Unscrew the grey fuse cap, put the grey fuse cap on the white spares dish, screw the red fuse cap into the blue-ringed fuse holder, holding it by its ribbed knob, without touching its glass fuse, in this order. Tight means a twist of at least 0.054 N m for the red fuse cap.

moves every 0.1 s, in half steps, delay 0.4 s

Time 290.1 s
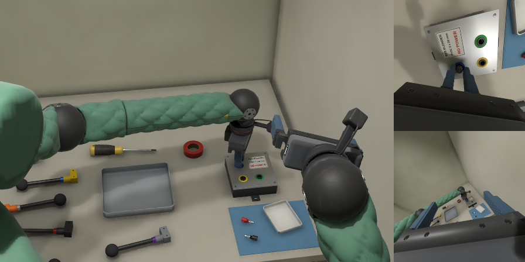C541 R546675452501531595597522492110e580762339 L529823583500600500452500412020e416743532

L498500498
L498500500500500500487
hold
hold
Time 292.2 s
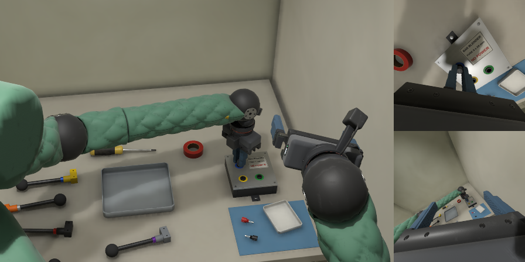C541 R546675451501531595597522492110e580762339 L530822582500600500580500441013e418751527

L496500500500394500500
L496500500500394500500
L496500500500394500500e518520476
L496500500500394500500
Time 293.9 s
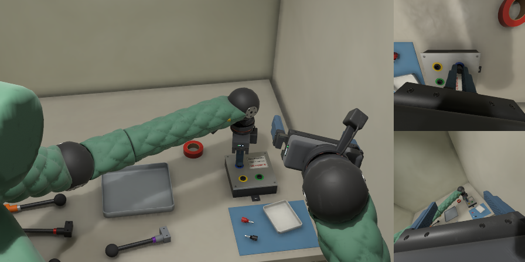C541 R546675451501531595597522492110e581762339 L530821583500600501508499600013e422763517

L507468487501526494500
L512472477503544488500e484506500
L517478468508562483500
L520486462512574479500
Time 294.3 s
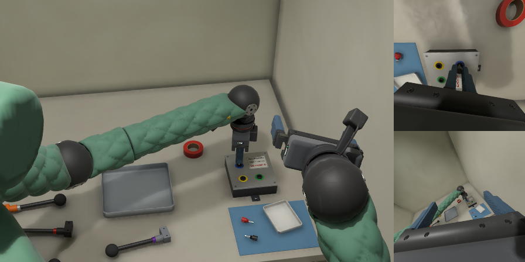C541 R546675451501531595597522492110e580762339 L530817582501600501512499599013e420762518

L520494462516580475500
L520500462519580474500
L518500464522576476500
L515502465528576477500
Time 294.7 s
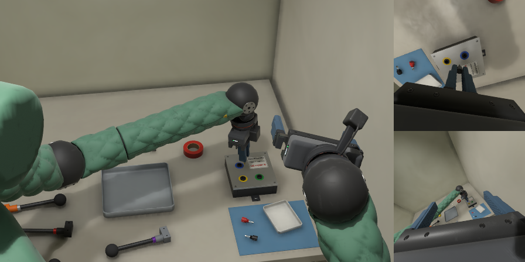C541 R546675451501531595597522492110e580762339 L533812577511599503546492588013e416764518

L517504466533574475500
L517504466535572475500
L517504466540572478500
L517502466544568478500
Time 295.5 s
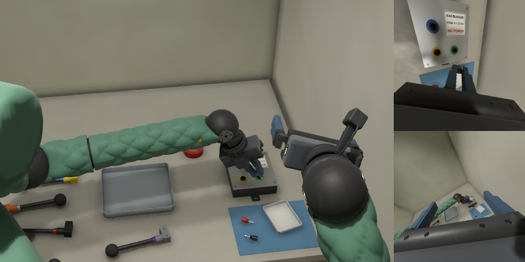C541 R546675451501531595597522492110e580762339 L543812560554583510582450474013e391768521

L520504464560554480500
L517508466560550482500
L522518464552540485500
L524528462541530488500
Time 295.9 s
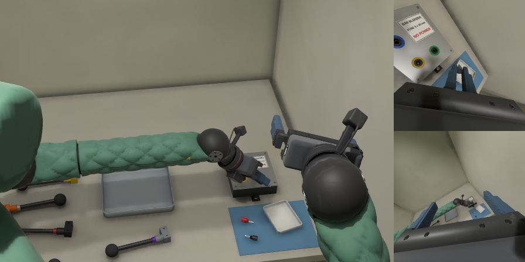C541 R546675451501531595597522492110e580762339 L547813552572569512550462422013e384767521

L522536464527518493500
L519538468513508495500
L514532475504504496500
L508524485
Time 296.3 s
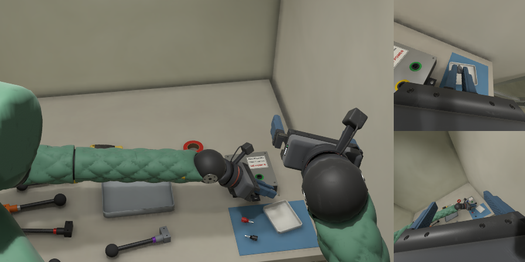C541 R546675451501531595597522492110e580762339 L552817544583555512519494402013e383768521

L503510492
hold
hold
L498506500
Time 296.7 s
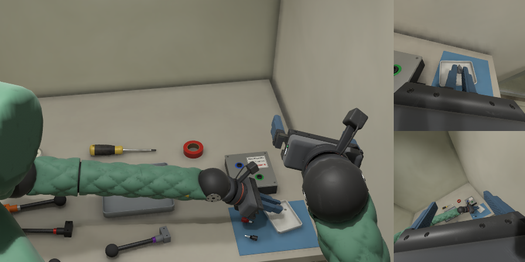C541 R546675451501531595597522492110e580762339 L556824539585552512514499401013e386772517

L498514502e508496503
L498520502e510498501
L498522504e510500499
L498518502e508502499
L498510500500500500511e508500501
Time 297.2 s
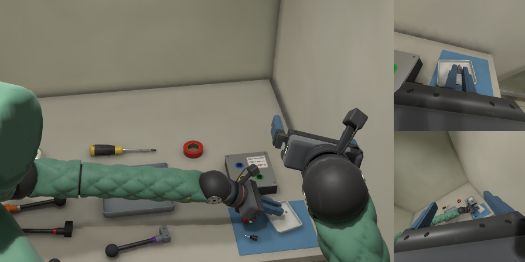C541 R546675451501531595597522492110e580762339 L556825539585552512514499401013e387772517

Le506498501
hold
L498502498
hold
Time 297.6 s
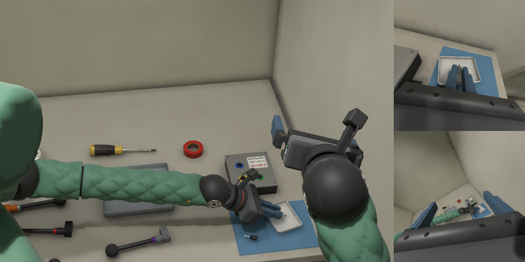C541 R546675451501531595597522492110e581762339 L556829540585552512514499401013e388773517

L498500500
hold
hold
hold
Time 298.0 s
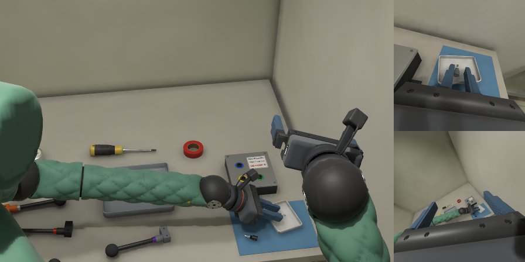C541 R546675451501531595597522492110e580762339 L556830540585552512514499401024e388773516

hold
hold
L496494498
L492488497
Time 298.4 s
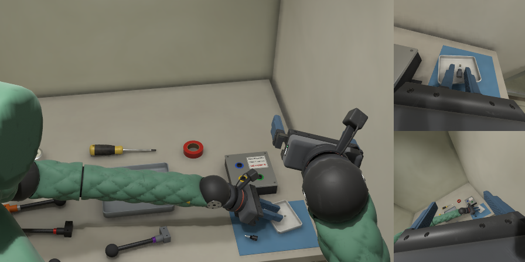C541 R546675451501531595597522492110e580762339 L556830540585552512514499401024e388773516

L484480498502502504500
L476474498503506508500e487460535
L466472497502514516500e486430559
L454478496504522524505e487410569
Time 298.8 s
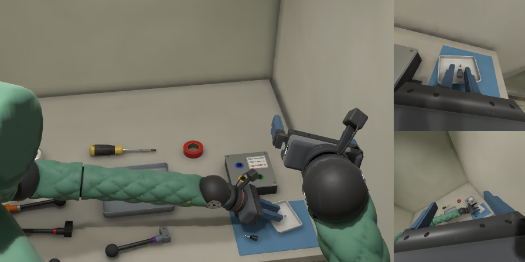C541 R546675451501531595597522492110e580762339 L555829540585552512514499401024e387773516

L444484497503528528500e491398571
L438494494503532532508
L438502494503534532500
L438508496501534530500
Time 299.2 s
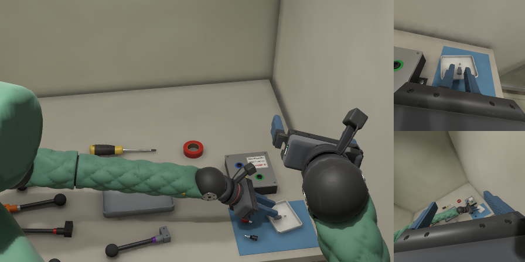C541 R546675451501531595597522492110e580762339 L550823539580559507507503400024e383760527

L444512495499530526500
L452512495500526522500
L466510497500520516500
L480506498499512510500
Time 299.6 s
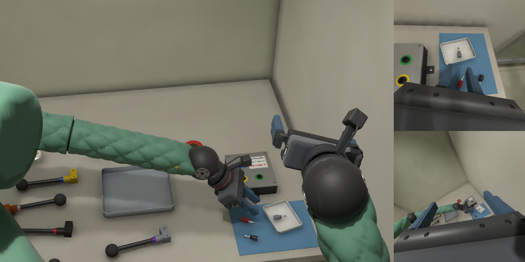C541 R546675451501531595597522492110e580762339 L537822539564576492483504402032e381743537

L490504497
L496502498
hold
hold
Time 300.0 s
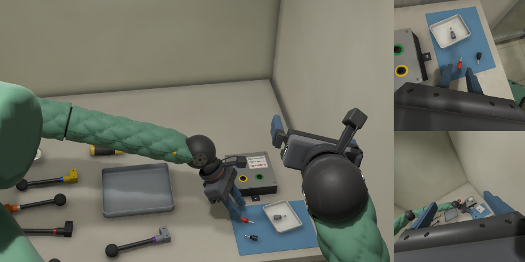C541 R546675451501531595597522492110e580762339 L528824538551584482466501406032e380739539

hold
hold
L500500498
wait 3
L502508498500500500492
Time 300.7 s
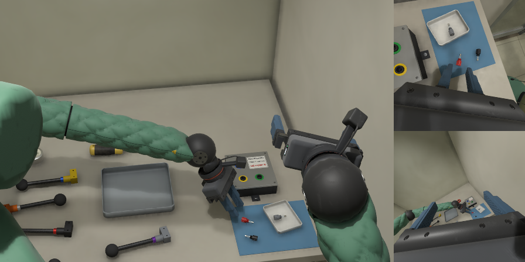C541 R546675451501531595597522492110e580762339 L527825538550585481465500406032e380739539

L506514497
L511522495
L512526497
L511526495
L509522495
L507516495502500500500
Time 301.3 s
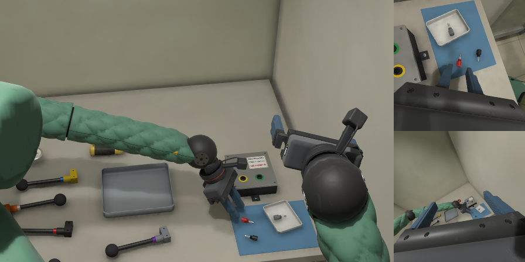C541 R546675451501531595597522492110e580762339 L528827538549585481465500406024e383741538

L502510496
hold
hold
hold
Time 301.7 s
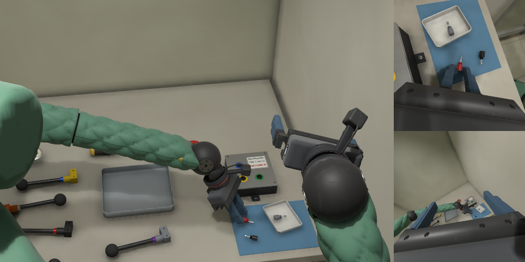C541 R546675451501531595597522492110e580762339 L531832537549585481465500406024e386743537

L498500500500500500484
hold
hold
hold
L500502498
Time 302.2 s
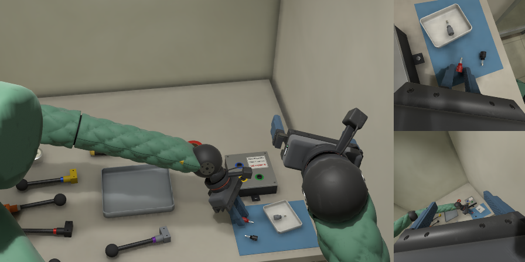C541 R546675451501531595597522492110e580762339 L531833537549585482465500406024e386743537

hold
L498496498
L498488498
L498480500
L498480500
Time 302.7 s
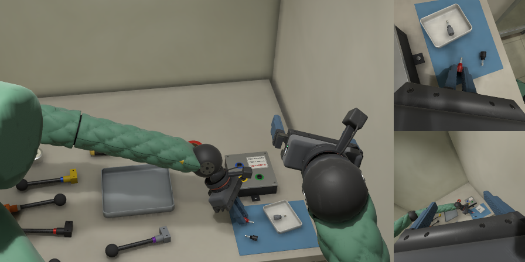C541 R546675451501531595597522492110e580762339 L531833537549585482465500406013e386743537

L500484498
L500492498
hold
hold
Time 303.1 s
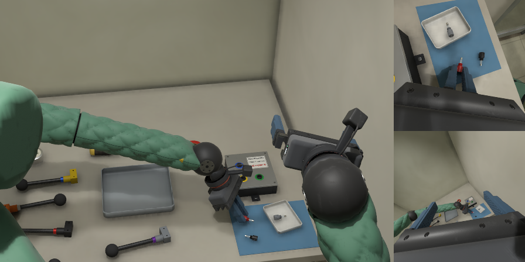C541 R546675451501531595597522492110e580762339 L531830537549585482465500406013e385742538

hold
L500492504494492499500
L499480510486480501500
L498464518476464504500
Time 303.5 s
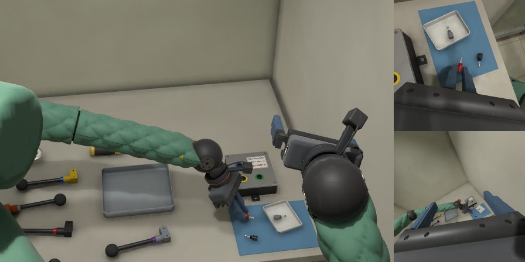C541 R546675451501531595597522492110e580762339 L531828537549585482465500406013e385741538

L498450524465448505500
L497448534455436506500e483488506
L496450540447428507500
L498462544441426506500
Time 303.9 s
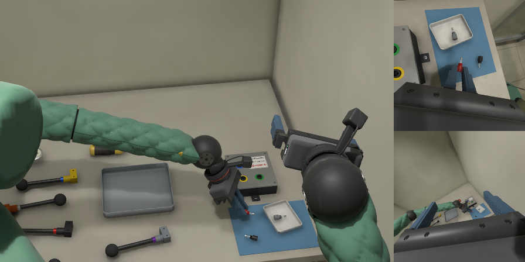C541 R546675451501531595597522492110e580762339 L531824539551584480480489403013e383741538

L496474546439428508500
L495482548439430508500
L498486546439432508500
L498490546437432510500
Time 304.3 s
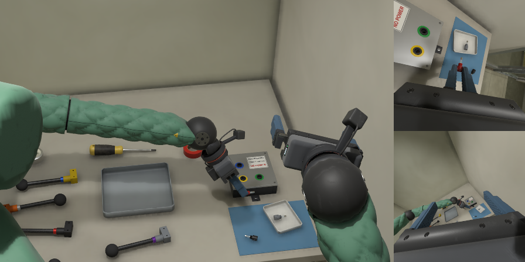C541 R546675451501531595597522492110e581762339 L531813548558578478531453417013e379739539

L498492546437436512500
L497498548433436512500
L497502548431438511500
L497506548428438513500
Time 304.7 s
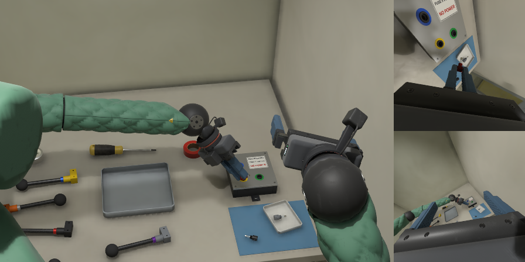C541 R546675451501531595597522492110e581762339 L530810559565571474566430473013e377741538

L498506546430442513500
L498508546428444515500
L498510544428448515500
L498512538441458512500
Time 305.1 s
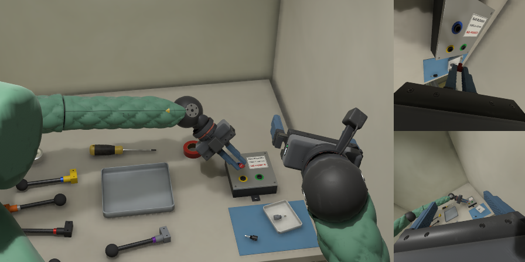C541 R546675451501531595597522492110e581762339 L530810570572563471568442544013e378743537

L497514532453466509500
L498516518469478505500
L499516508484488502500
L500514502492494501500
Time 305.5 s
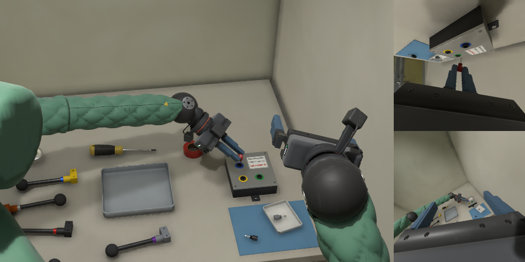C541 R546675451501531595597522492110e581762339 L530812579577556469549479584013e382745536

L498510500498498502500
L498506498
hold
hold
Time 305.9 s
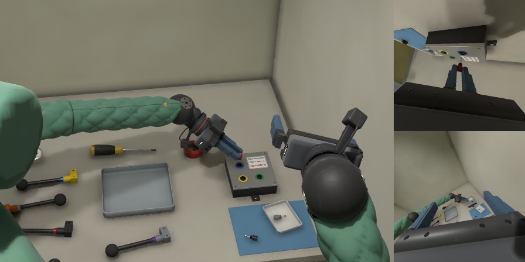C541 R546675451501531595597522492110e581762339 L530815583579553469536500593013e385747535

hold
L498504498
L498506498
L500508498
L500510498
L498512498
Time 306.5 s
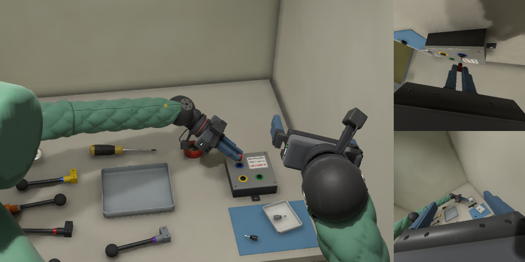C541 R546675451501531595597522492110e581762339 L530816583579553469536500593013e385747535

L498512498
L500510498
L498510498
L498508498
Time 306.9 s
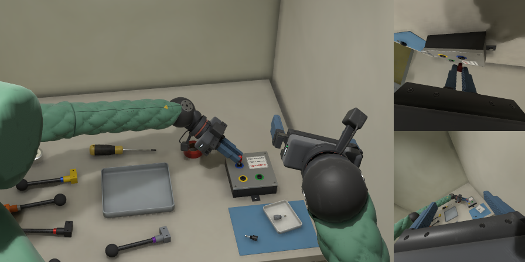C541 R546675451501531595597522492110e581762339 L530818583579553469536500593013e386748534

L498508498
hold
hold
L498500498
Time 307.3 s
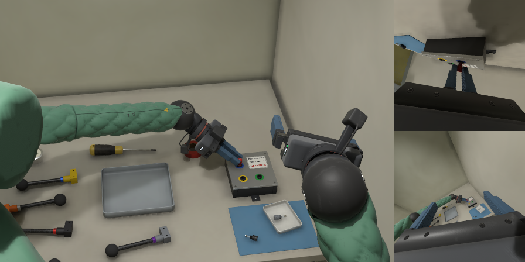C541 R546675451501531595597522492110e581762339 L530821582579553469536500593013e387749534

hold
hold
hold
hold
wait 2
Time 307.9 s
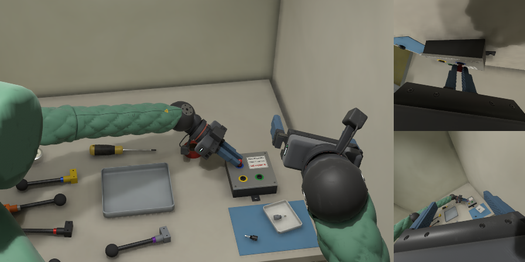C541 R546675451501531595597522492110e581762339 L530821583579553469536500593013e387750534

hold
L498500498500500500511
hold
hold
hold
